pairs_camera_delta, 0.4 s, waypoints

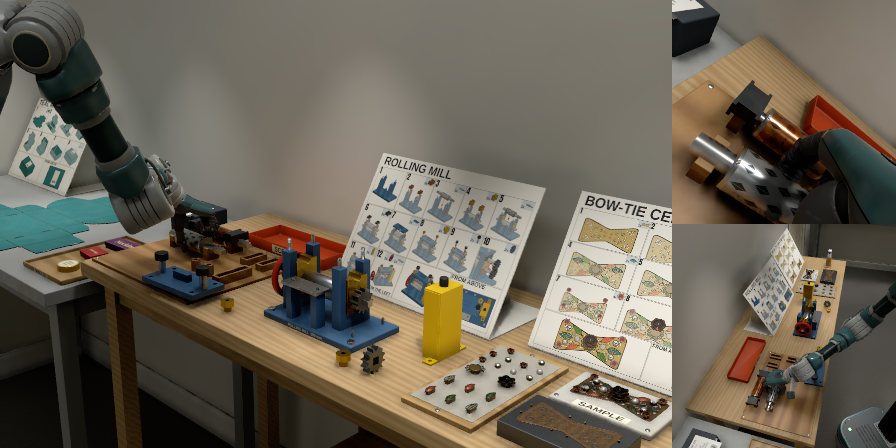R -331 45 1967, 5 94 34, 71 -27 65, 48, tips 15 15 125, 24 78 126, 6 77 125, -10 40 66, -21 40 59. Base. Camera 648, 0 -96 -29

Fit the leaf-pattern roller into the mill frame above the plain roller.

position x=+0 y=+5 z=+2 rotation rx=+0.5 ry=-0.1 rz=+0.2 grip=-11 thumb thumb_x=+0 thumb_y=+5 thumb_z=+0 index index_x=+0 index_y=-6 index_z=+0 middle middle_x=+0 middle_y=-5 middle_z=+0 ring ring_x=+0 ring_y=-1 ring_z=+0 little little_x=-1 little_y=+0 little_z=-1 | base forward=+0 left=+0 turn_left=+0.0
